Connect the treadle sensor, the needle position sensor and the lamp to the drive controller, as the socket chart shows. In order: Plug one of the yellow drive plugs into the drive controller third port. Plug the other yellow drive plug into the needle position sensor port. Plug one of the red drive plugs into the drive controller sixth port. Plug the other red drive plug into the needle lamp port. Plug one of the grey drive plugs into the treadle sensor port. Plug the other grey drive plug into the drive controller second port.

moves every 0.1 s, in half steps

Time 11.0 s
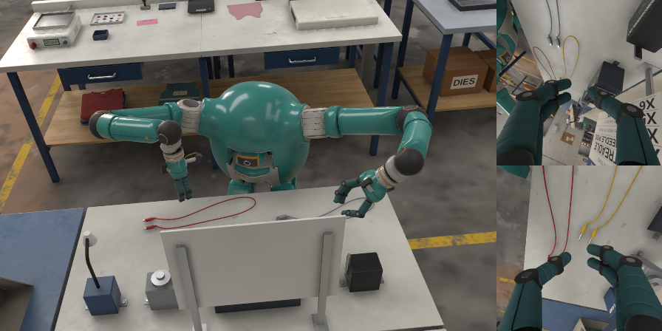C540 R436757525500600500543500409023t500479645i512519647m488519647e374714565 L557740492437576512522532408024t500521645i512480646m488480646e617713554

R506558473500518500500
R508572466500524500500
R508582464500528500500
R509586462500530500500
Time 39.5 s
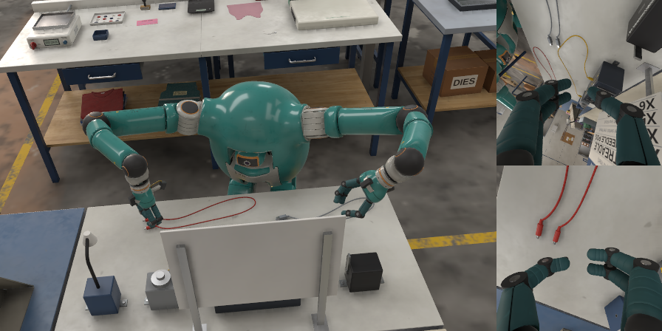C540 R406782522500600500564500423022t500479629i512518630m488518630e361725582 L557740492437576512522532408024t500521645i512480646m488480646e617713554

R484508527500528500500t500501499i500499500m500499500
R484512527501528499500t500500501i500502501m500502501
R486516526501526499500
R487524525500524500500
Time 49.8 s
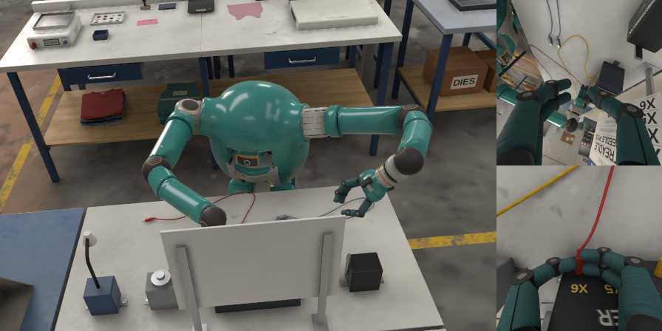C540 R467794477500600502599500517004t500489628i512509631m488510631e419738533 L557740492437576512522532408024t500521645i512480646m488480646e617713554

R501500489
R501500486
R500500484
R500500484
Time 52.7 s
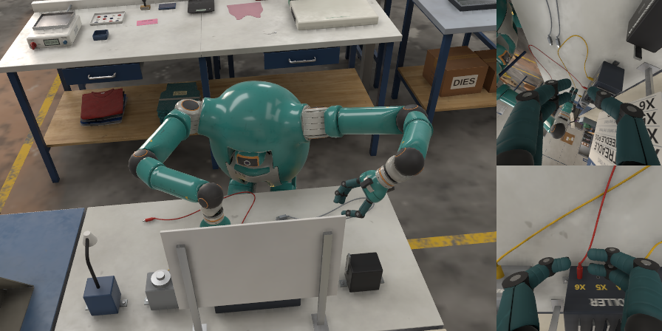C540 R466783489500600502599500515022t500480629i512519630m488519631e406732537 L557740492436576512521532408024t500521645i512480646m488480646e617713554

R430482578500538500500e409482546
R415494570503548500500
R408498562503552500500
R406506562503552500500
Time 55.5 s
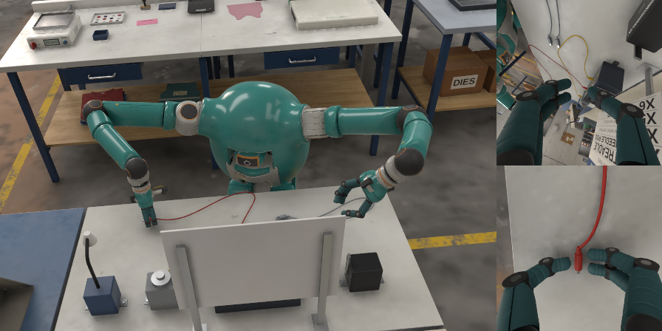C540 R400802543500600500536500407022t500480629i512518630m488519631e356726601 L557740492437576512522532408024t500521645i512480646m488480646e617713554

R500512500
hold
R500502500
hold
Rt500500501
Rt500503500i500496500m500496500
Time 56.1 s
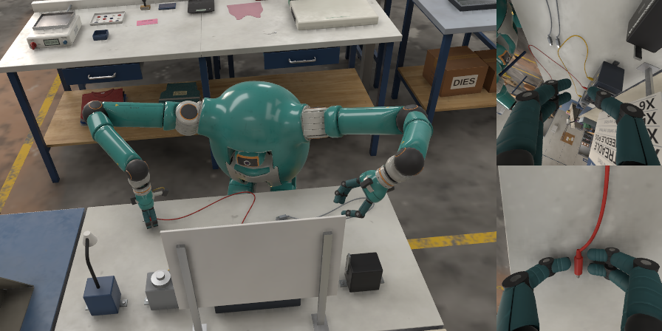C540 R400804543500600500536499407021t500480629i512518630m488519630e356726601 L557740492437576512522532408024t500521645i512480646m488480646e617713554

Rt500504500i500495500m500495500
Rt500504500
Rt500503500i500495500m500495500
Rt500503500i500495500m500495500
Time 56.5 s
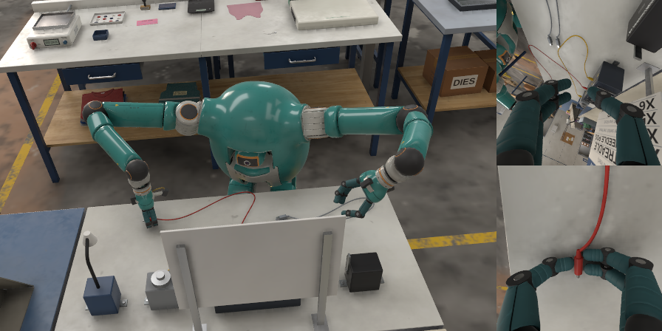C540 R400804543500600500536499407012t500484629i512513630m488514630e356726601 L557740492437576512522532408024t500521645i512480646m488480646e617713554

hold
Rt500503500i500495500m500495500
Rt500499500i500499500m500500501
Rt500506497i500495497m500495497
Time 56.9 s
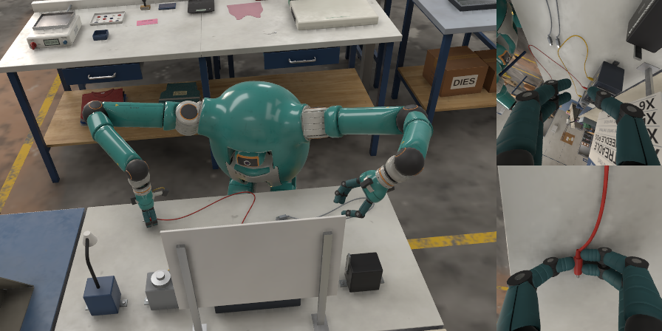C540 R400803543500600499536499407008t500485629i512510631m488510631e356726601 L557740492437576512522532408024t500521645i512480646m488480646e617713554

Rt500513492i500490494m500490494
Rt500517489i500486492m500486492
hold
hold
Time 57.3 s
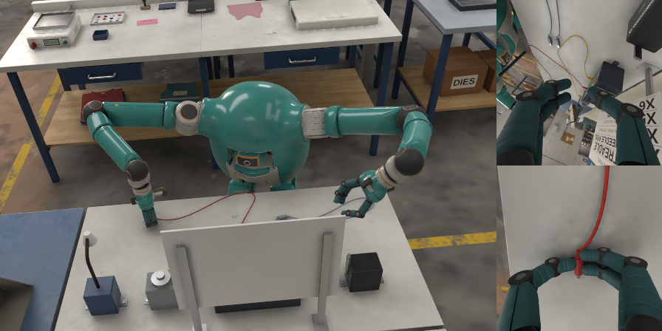C540 R400804543500600500536500407004t500488628i512509630m488509630e356727601 L557740492437576512522532408024t500521645i512480646m488480646e617713554

Rt500515491
Rm500486492
R500498500
R500480500
R497456497501496501500
R489438478508482503500
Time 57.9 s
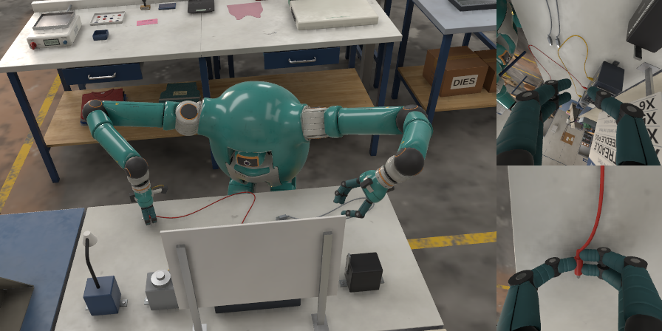C540 R400799543500600500537500407004t500488628i512509630m488509630e356725601 L557740492437576512522532408024t500521645i512480646m488480646e617713554

R480434453515466508500e509500447
R472456432522448513500
R464482417524436518500
R461498411523432523500
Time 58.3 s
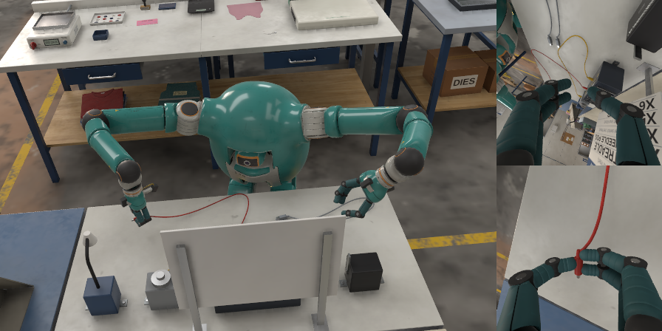C540 R393789529489599513566517427004t500488628i512509630m488509630e359728585 L557740492437576512522532408024t500521645i512480646m488480646e617713554

R461500411521430527500
R461502414517430531500e540512416
R460504413512430532500e541502432
R462504408508432533500
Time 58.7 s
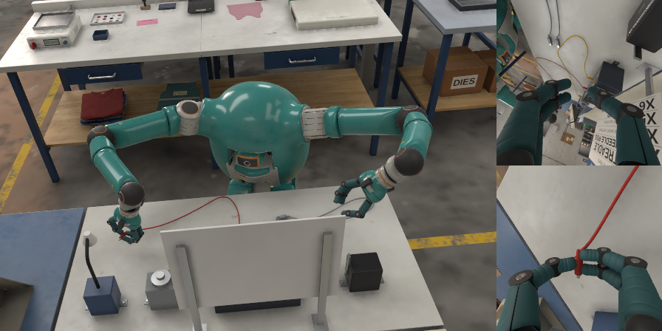C540 R384789510462591514587541473004t500488628i512509630m488509630e368731567 L557740492437576512522532408024t500521645i512480646m488480646e617713554

R463508407502434533500
R473516409500448527500
R485522417499466517500
R494522436497482508500
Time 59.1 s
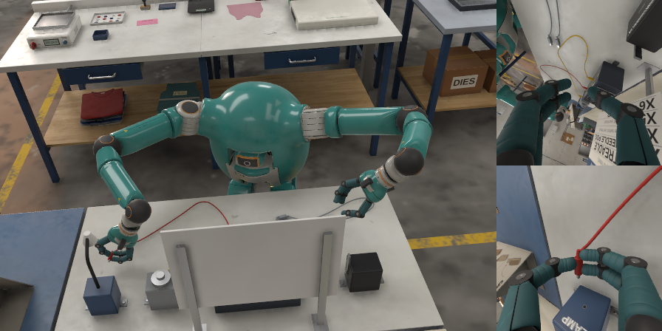C540 R378791491444583498582556506004t500488628i512509630m488509630e375734557 L557740492437576512522532408024t500521645i512480646m488480646e617713554

R498520456
R500512479
R501506492499500501500
hold
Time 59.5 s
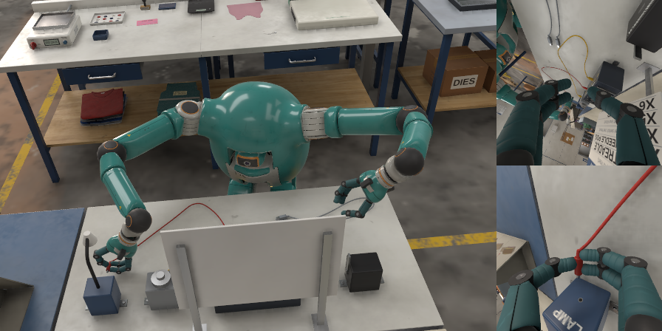C540 R378794484442582495581558508004t500488628i512509630m488509630e379736554 L557740492437576512522532408024t500521645i512480646m488480646e617713554

hold
hold
hold
hold
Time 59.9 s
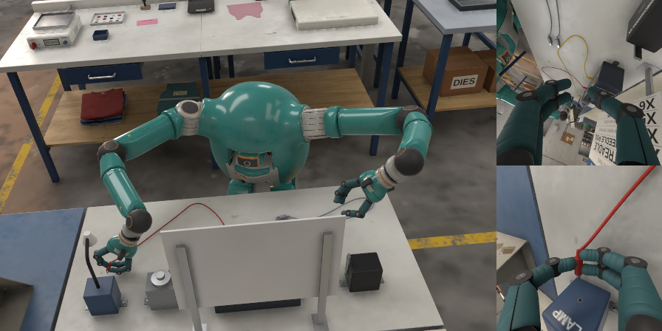C540 R378794484442582495581558508004t500488628i512509630m488509630e379736554 L557740492437576512522532408024t500521645i512480646m488480646e617713554

hold
hold
hold
hold
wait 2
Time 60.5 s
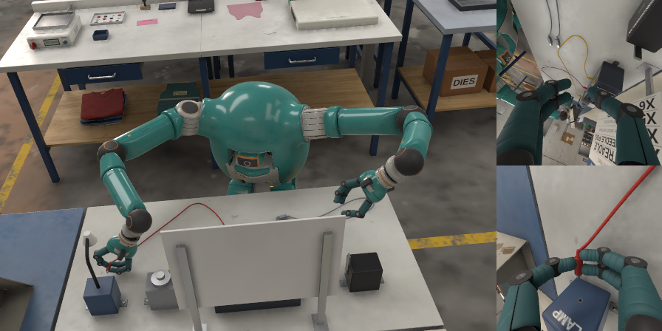C540 R378794484442582495581558508004t500488628i512509630m488509630e379736554 L557740492437576512522532408024t500521645i512480646m488480646e617713554

R501498486504496499500
R500498470508494501500
R502498463510492499500
R504498465510492499500
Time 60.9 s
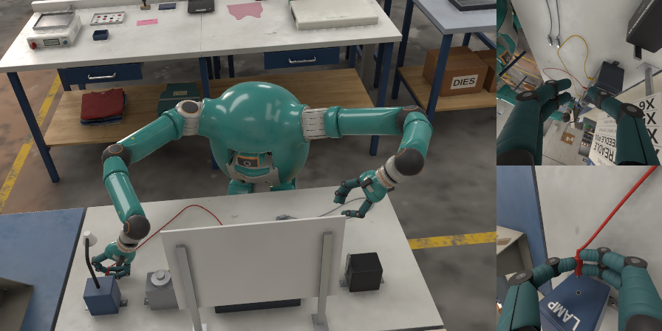C540 R378794478443582498581557515004t500488628i512509630m488509630e383737550 L557740492437576512522532408024t500521645i512480646m488480646e617713554

R502498469
R502500472
R501500477
R502500485
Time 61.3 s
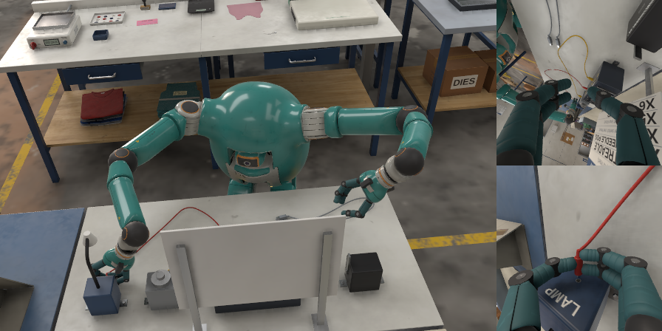C540 R378794473443582499581557517004t500488628i512509630m488509630e389738545 L557740492437576512522532408024t500521645i512480646m488480646e617713554

R501500489
R502500490
hold
hold
hold
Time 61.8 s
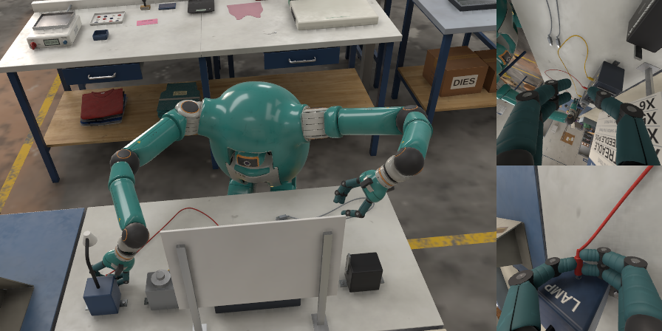C540 R379794472443582499581557517004t500488628i512509630m488509630e391738544 L557740492437576512522532408024t500521645i512480646m488480646e617713554

R499500490t500516490i500486492
R501500480
R503500479
hold
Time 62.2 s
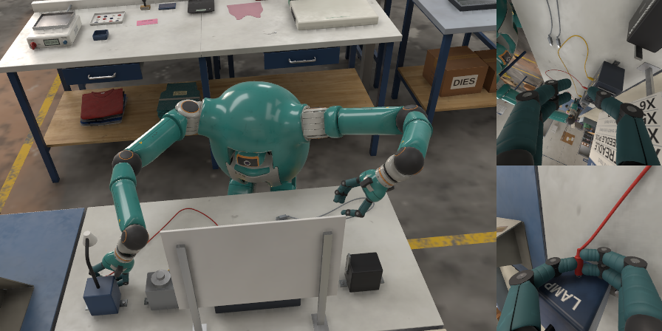C540 R378794471443582499581557517004t500489628i512509631m488510630e393739543 L557740492437576512521532408024t500521645i512480646m488480646e617713554

R502500485
R501500483
R501500486
R502500485
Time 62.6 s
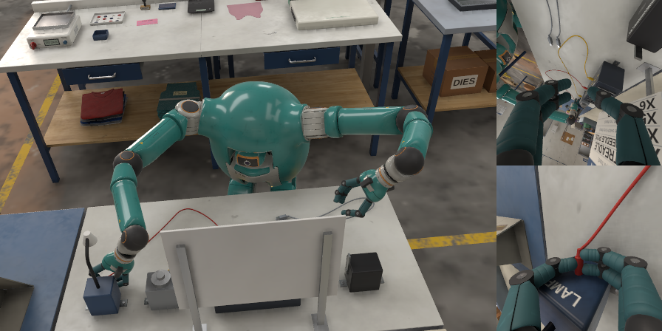C540 R379794470443582499581557517004t500489628i512509631m488510630e393739542 L557740492437576512522532408024t500521645i512480646m488480646e617713554

R501500483
hold
hold
R502500490
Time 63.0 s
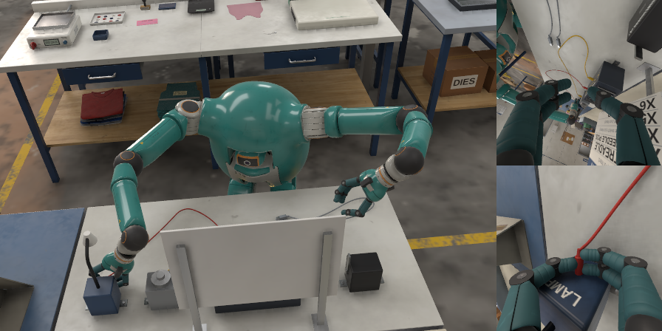C540 R379794470443582499581557517004t500489628i512509631m488510630e394739542 L557740493437576512522532408024t500521645i512480646m488480646e617713554

R500500497
R500502500
R500502503
hold
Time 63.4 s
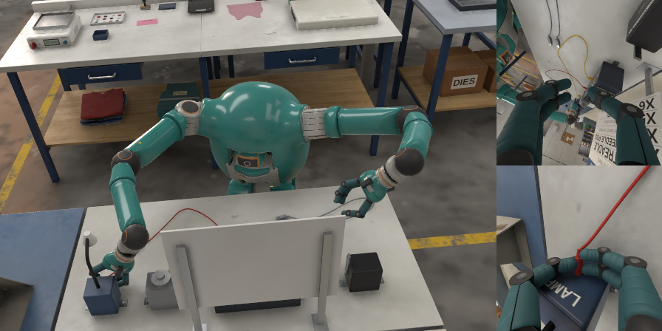C540 R379794470443582498581557517004t500489628i512509631m488510630e392738543 L557740492437576512522532408024t500521645i512480646m488480646e617713554

hold
Rm500485491
Rt500510493i500491494m500490494
Rt500500499i500502498m500501498
Rt500493501i500509500m500508500
Rt500492501i500510500m500509500
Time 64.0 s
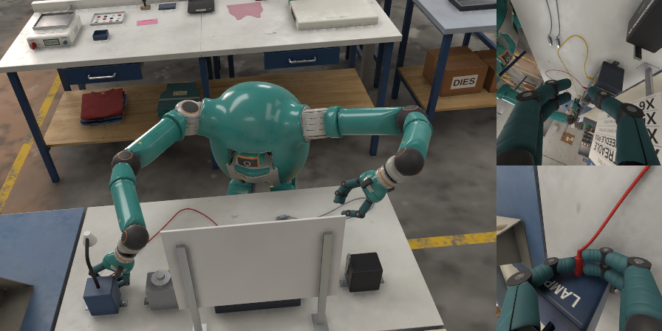C540 R379794470443582498581557517011t500485628i512513630m488514630e392738543 L557740492437576512522532408024t500521645i512480646m488480646e617713554

Rt500491502i500510501m500508501
Rt500496501i500504501m500504501
Rt500499500i500501500m500501500
R501496501
